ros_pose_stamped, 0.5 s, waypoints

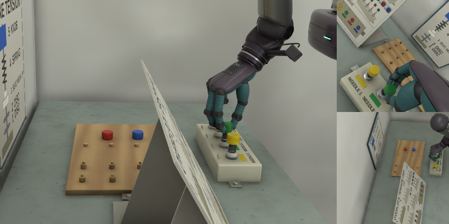R 338 61 80, 0 0 -100, 90 43 0, 15, tips 14 30 124, 24 61 125, 6 59 125, -10 43 56, -22 42 51. Base. Camera 511 1062 423, -4 -95 -30, -100 3 5
pose: {position: {x: 0.3384, y: 0.0607, z: 0.0802}, orientation: {x: 0.534, y: 0.845, z: 0.001, w: 0.000}}
gripper: {position: 0.0154}
thumb: {thumb_x: 0.0145, thumb_y: 0.0296, thumb_z: 0.1239}
index: {index_x: 0.0241, index_y: 0.0605, index_z: 0.1250}
middle: {middle_x: 0.0062, middle_y: 0.0594, middle_z: 0.1247}
ring: {ring_x: -0.0102, ring_y: 0.0433, ring_z: 0.0555}
little: {little_x: -0.0219, little_y: 0.0417, little_z: 0.0506}
base: {forward: 0.0000, left: 0.0000, turn_left: 0.000}

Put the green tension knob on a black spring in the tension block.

pose: {position: {x: 0.3358, y: 0.0607, z: 0.0797}, orientation: {x: 0.841, y: 0.541, z: -0.001, w: 0.002}}
gripper: {position: 0.0003}
thumb: {thumb_x: 0.0186, thumb_y: 0.0525, thumb_z: 0.1159}
index: {index_x: 0.0221, index_y: 0.0503, index_z: 0.1215}
middle: {middle_x: 0.0055, middle_y: 0.0482, middle_z: 0.1195}
ring: {ring_x: -0.0104, ring_y: 0.0436, ring_z: 0.0553}
little: {little_x: -0.0215, little_y: 0.0417, little_z: 0.0506}
base: {forward: 0.0000, left: -0.0004, turn_left: 0.000}
